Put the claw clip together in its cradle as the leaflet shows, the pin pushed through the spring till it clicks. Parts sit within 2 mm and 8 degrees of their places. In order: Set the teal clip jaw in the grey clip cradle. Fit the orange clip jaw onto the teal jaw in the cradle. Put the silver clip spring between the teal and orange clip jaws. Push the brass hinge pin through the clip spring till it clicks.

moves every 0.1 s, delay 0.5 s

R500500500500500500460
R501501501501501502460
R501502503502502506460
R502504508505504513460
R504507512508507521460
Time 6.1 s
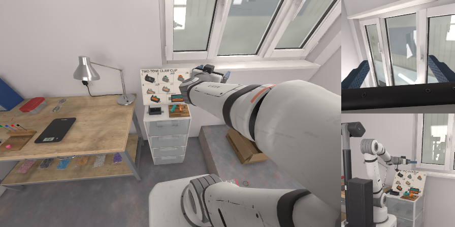C545 R549556375555507583416499555110e538521241

R505510516510510527460
R504512517512512529467
R503513516513513530500
R502515515513513529500
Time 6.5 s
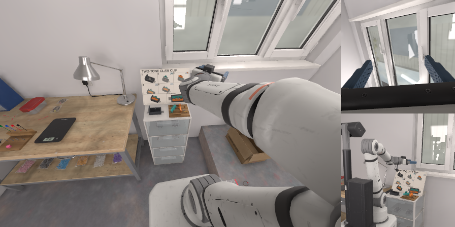C545 R549557375556509582418494556093e538521242

R502515515513514529500
R501516515513515528500
R500517516513515527500
R498519515513516527500
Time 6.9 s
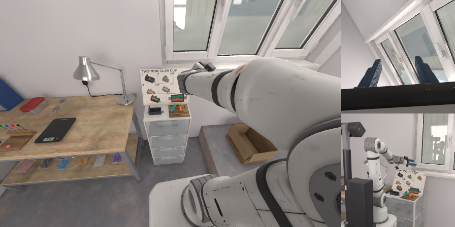C545 R551561382562519576436457563057e536519251

R497519514513517526500
R496520514513518526500
R496521514513519525500
R495521514513520525500
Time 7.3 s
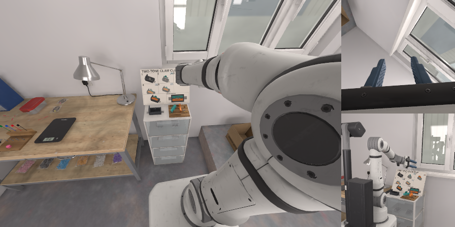C545 R551568388566532568473426562047e533517262

R494522514513520524500
R492522514513521524500
R491523513513522523500
R490524513513523522500
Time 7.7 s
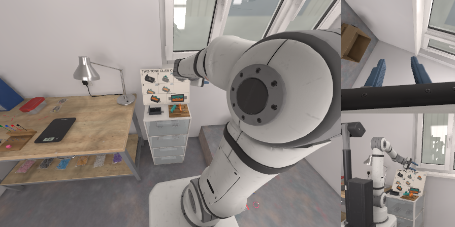C545 R550575394567546558517414548047e530517273

R490525513512523521500
R489524513512524521500
R488524512511524521500
R486525512511525521500
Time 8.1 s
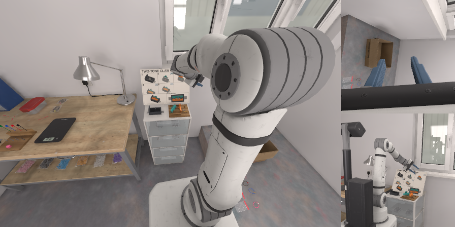C545 R547584399565559548556420522047e528518284

R485526512511526520500
R484526513510527519500
R484526512509527518500
R483525512508527518500
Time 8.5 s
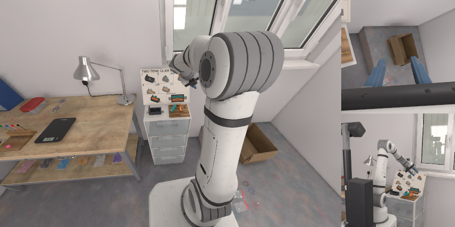C545 R543594405560570538579440486047e526521295

R482525512508528518500
R481526512507529517500
R480526512506529516500
R479526512506530516500
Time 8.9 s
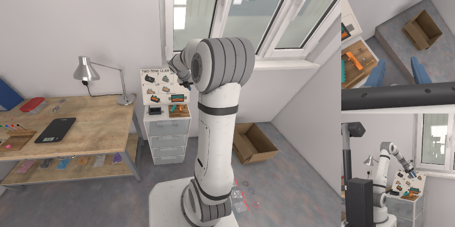C545 R537605410551581528580467450047e524525306

R479525512505530516500
R479525511504530515500
R478524512503531515500
R477524512502531514500
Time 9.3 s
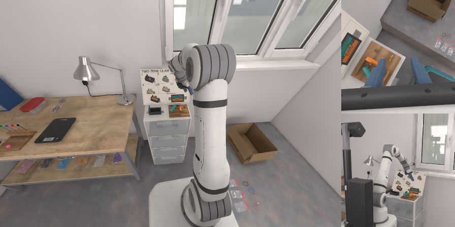C545 R530614414541589520562489422047e522530316

R477524512501531514500
R476524512500531514500
R478521511500529512500
R481518510499525510500
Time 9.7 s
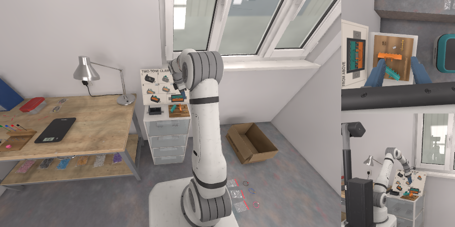C545 R520625419526596510520505402047e521537326

R485513507499519508500
R491507504499512505500
R496503501
R499501500500501501500
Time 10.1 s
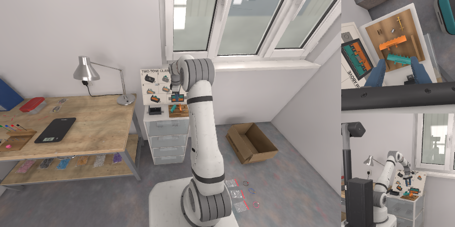C545 R511635424509600503475505403047e520544335

hold
hold
hold
R498512498
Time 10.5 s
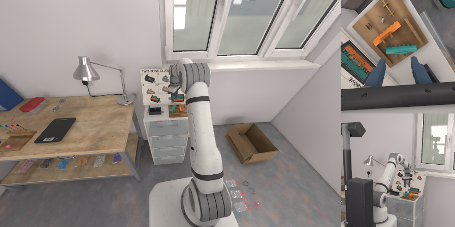C545 R506640427500600500452500412047e520549340

R496525497
R496535496
R497533497501499501500
R498528498
R499522499
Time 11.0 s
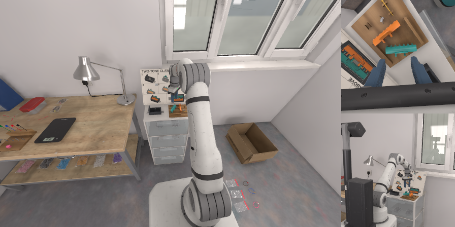C545 R506640427500600500452500412047e520550341

R499513500
R500504500
hold
hold
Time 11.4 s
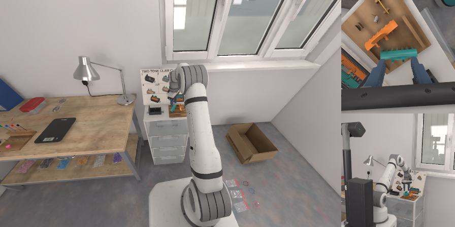C545 R504650426500600500452500412047e519552343

hold
R500500500500500500497
R500500500500500500497
hold
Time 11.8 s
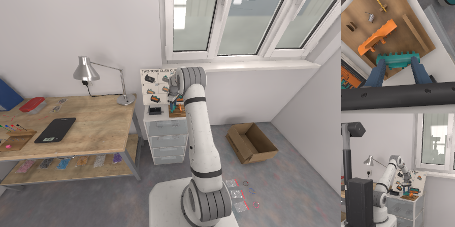C545 R504658425499600501453500412047e519555345

R500499500500500500497
hold
R500499499500500500497
hold
R500500500500500500497
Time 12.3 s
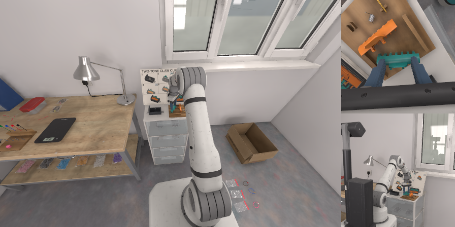C545 R504658426499600501453500412044e519555345

hold
R500500500500500500497
hold
R500500500500500500497
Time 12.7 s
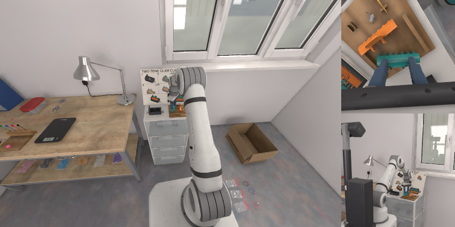C545 R504657426499600501453500412038e519554345

R500500500500500500497
R500500500500500500497
R500500499500500500497
R500500499500500500497
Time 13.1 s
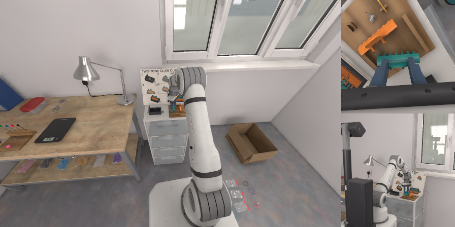C545 R504657426499600501453500412035e519554345

R500500500500500500497
R500498500500500500497
R500487500500500500497
R499474500500497500497
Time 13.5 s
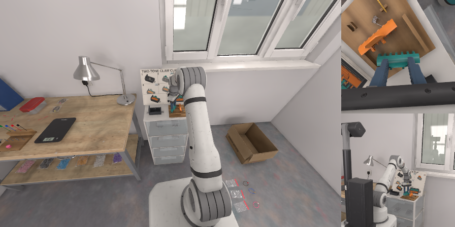C545 R504657426499600501453500412035e519555345

R493470500500486500500
R487475500500475500500
R484486500500468500500
R484492500500467500500
R484496499499467500500
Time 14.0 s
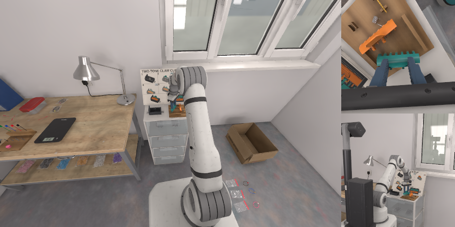C545 R504655425499600500453500412035e519554344

R483497500499467500500
R483498500500467500500
R483498499500467500500
R483498499500467501500
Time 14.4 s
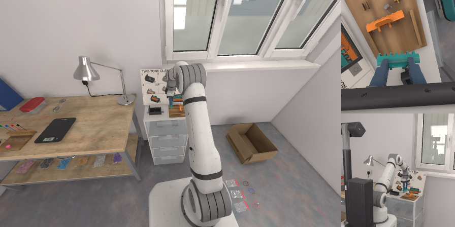C545 R499646426499600500486500401035e517551341

R484498500500466501500
R484498500500466500500
R483497500500467500500
R483497500500467500500
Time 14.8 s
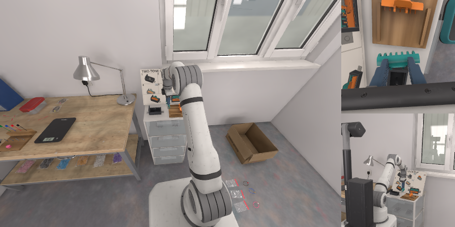C545 R493645425499600499526500404035e514552342

R483497500500467500500
R483498500500467500500
R482498500499467500500
R480499499499467500500
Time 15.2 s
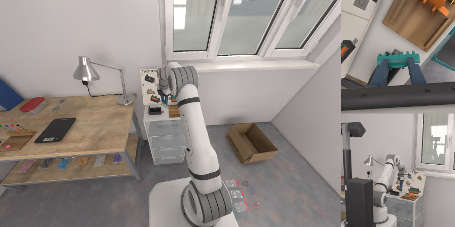C545 R485644425500600499572500430035e511553342

R477500499500469500500
R476502499500478500500
R477504499500488500500
R485504499
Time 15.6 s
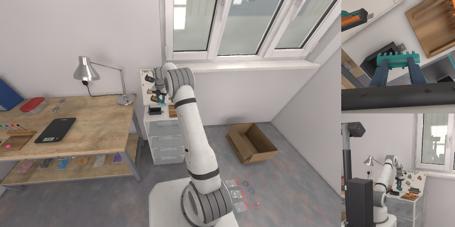C545 R479643425500600499595500470035e507555342

R494501499500499501497
R500499499500500501497
R501499500500500500497
R500499500500500500497
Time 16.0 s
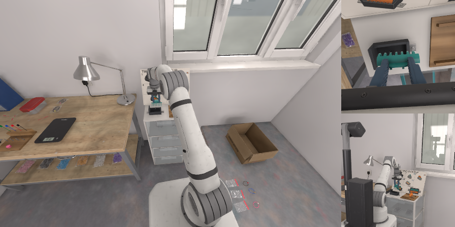C545 R469643425501600499600499506035e503557343

hold
hold
R500500500500500500497
R499500500500500500497
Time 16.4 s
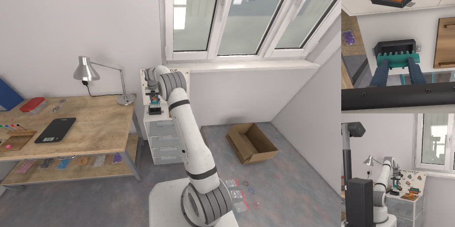C545 R467644425500600499600500509035e501559343

R500500500500500500497
R500500499500500500497
R499503499500500501497
R497505499501500502497
R498507500
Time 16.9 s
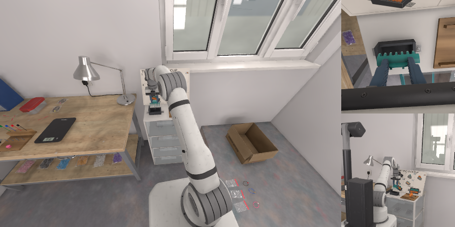C545 R467644425500600499600500509035e501559343

R499508500500499502497
R500510500499499502497
R501511500
R501511500500500501500
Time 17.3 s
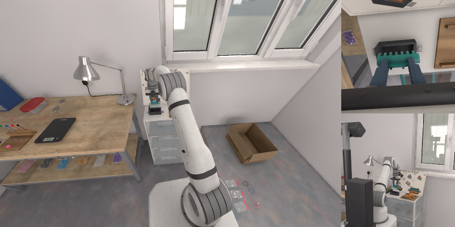C545 R466645424499600499600501509035e501559343

R500511499500500500497
R499510500501500499497
R498509500501500498500
R498508500500500497500
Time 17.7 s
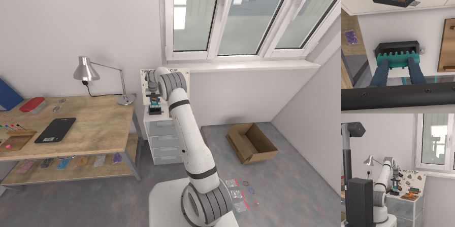C545 R466648425497600499599503509035e501559344

R499508500
R499508500500500499500
R499508500
R500506500
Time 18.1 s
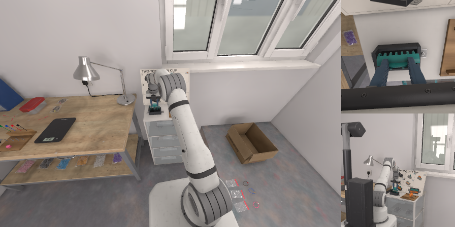C545 R466653425497600499600503510035e501561345

R501504500
hold
hold
R501501500500500500512
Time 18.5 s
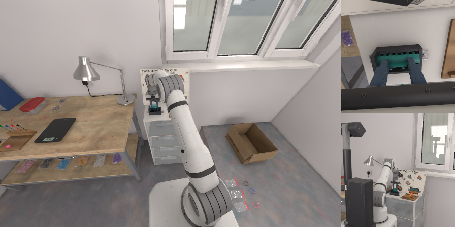C545 R465656424500600499600500509035e499563345

hold
hold
hold
hold
hold
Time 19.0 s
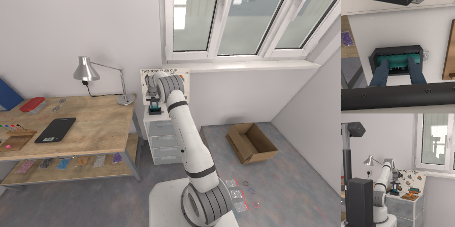C545 R466657425500600499600500509035e499563346

hold
hold
R500487500
R501475500500499500500
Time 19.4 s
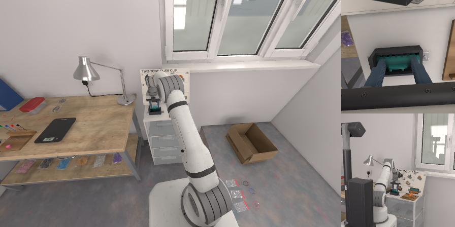C545 R466658425500600499600500509047e499563346

R510468501503492500500
R522472502505484501500
R533480503507476502500
R538489504508472503500
R539495504508470504500
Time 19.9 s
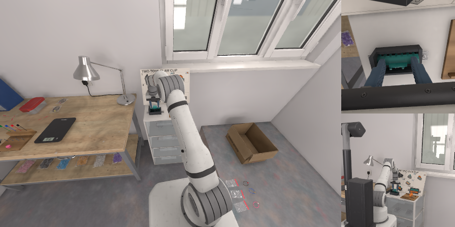C545 R466655425500600499600500509047e500563345

R539495504508469505500
R540495503508469506500
R540495503508469507500
R539495502507469507500
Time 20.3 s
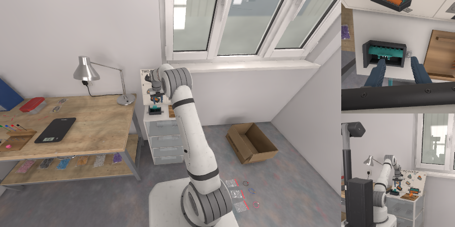C545 R475645426497600507594500534047e505554341

R538495502506468508500
R538498501504468508500
R539501501504469509500
R538507500503469509500
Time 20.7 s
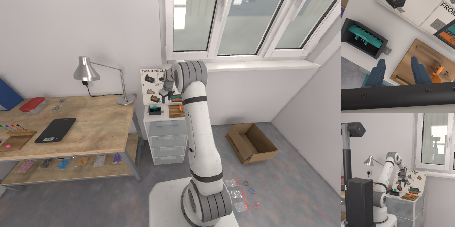C545 R491643427485598515572501570047e516547337

R537511499502470510500
R532513499501475508500
R524512499500481506500
R512507499500489503500
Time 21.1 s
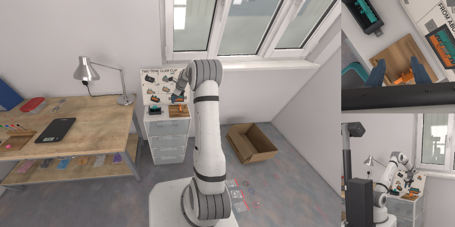C545 R507642428469594512535500594047e528545337

hold
hold
hold
hold
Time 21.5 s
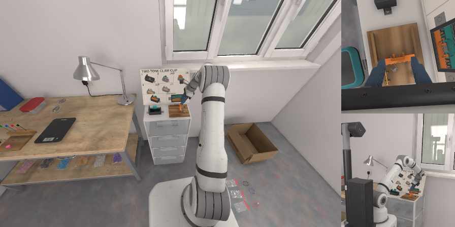C545 R521646428455589499498500600047e538553344

R494511499
R488522499
R486527499
R489521500
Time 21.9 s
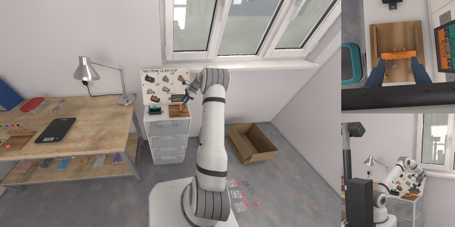C545 R523647428454589496492500600047e541556347

R494512499
hold
hold
R500499500
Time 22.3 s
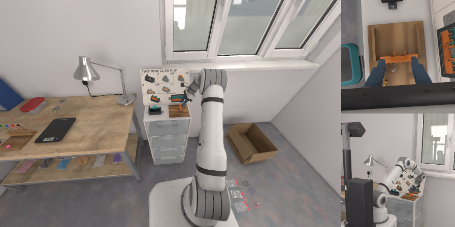C545 R520653428454589496492500600047e540557348

hold
hold
R500500500500500500497
R500500500500500500497
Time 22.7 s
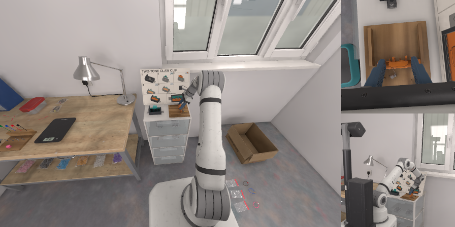C545 R518658428454589496492500600047e538560349

R500500500500500500497
hold
R500500500500500500497
hold
R500500500500500500497
hold
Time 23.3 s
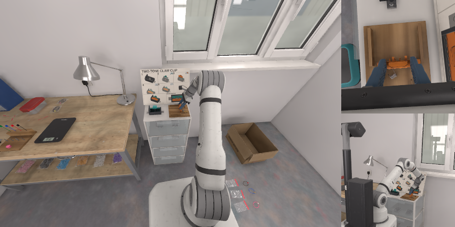C545 R517657428454589496492500600044e538560349

R500499499500500500497
hold
R500499500500500500497
R500500500500500500497
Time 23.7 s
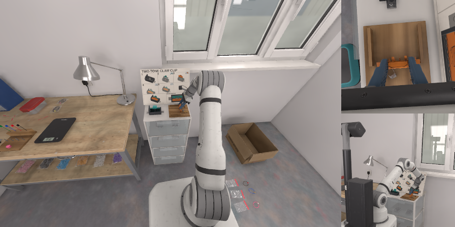C545 R517658428454589496492500600038e538560349

R500500500500500500497
R500500500500500500497
R500500500500500500497
R500500500500500500497
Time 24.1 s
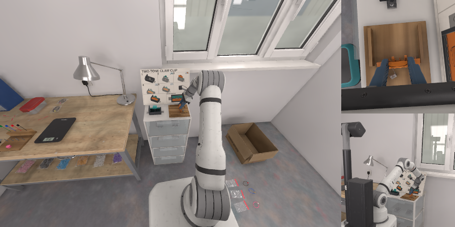C545 R517657428454589496492500600035e538559349

R500492499500500500497
R499478499500501500497
R492469499500508500497
R480471498500519500500
R469480496500529500500
R465489495500533500500
R465494495500535500500
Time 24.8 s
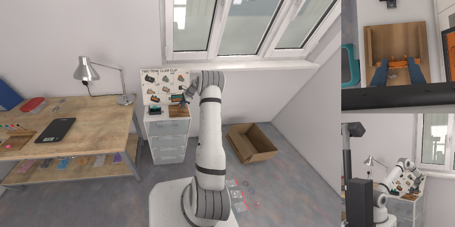C545 R517657428454589496492500600035e538559349

R465497495500535500500
R465497495500535500500
R466497494500535500500
R468497494500533500500
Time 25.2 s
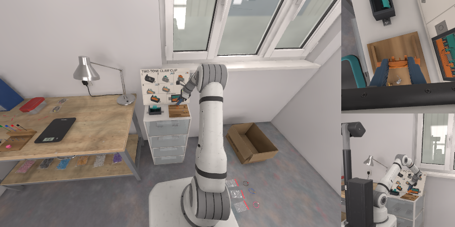C545 R510646427454589507515500599035e535550341

R471497495500530500500
R473497495500528500500
R475497495500527500500
R475498495500526500500
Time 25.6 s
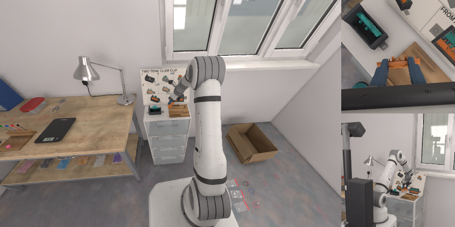C545 R496645425463589528560500580035e526541332

R472500495500525500500
R470502495500523500500
R470504496500516500500
R475505497500508500500
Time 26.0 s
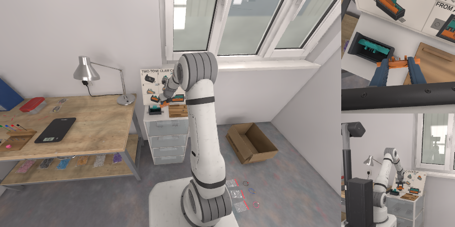C545 R484644423477589541588500548035e517537326

R485504499
R495502499
R500500500500500501497
R501499500500500501497
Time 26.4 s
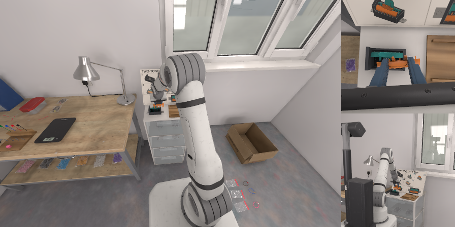C545 R473643420492589546599501516035e508538324

R501500500500500500497
R500499499500500500497
R500500499500500500497
R500499500500500500497
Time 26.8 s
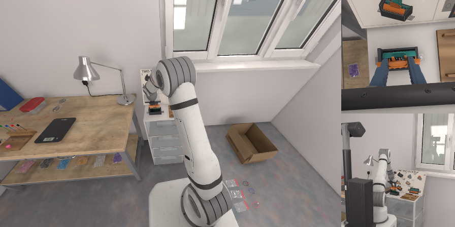C545 R466645419496589546600500509035e503540325

R501500500500500500497
R500500500500500500497
R500500500500500500497
R500501500500500500497
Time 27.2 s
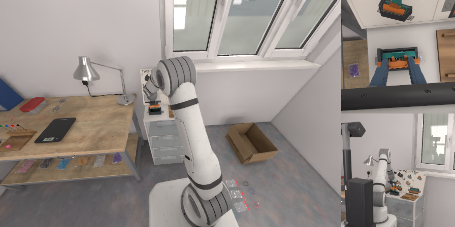C545 R466645419495589546600501509035e503540324

R501504499500501502497
R502508499500502503497
R502511499500502503500
R501512500
R500511500
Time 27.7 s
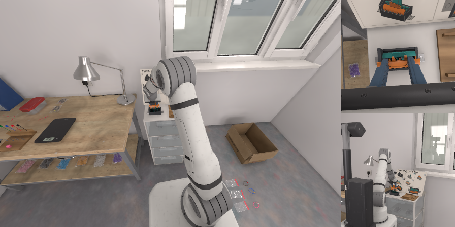C545 R466645420495589546600501509035e503540325

R500511500
R499510499500500499497
R498509500500500498497
R498508500500500497500
